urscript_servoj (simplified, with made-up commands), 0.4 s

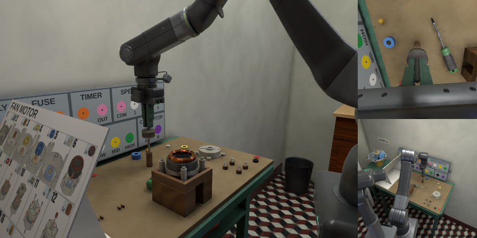R joints 1 50 62 0 68 -75, 675 -72 167, 0 0 -100, -96 28 0, 8. Torso joints 503. Base. Camera 243 608 381, 41 -88 -24, -91 -42 -1
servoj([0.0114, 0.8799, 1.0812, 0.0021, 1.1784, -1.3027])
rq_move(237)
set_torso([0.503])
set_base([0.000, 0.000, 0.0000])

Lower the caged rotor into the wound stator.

servoj([0.0003, 0.7806, 1.0348, 0.0017, 1.3243, -1.2910])
rq_move(255)
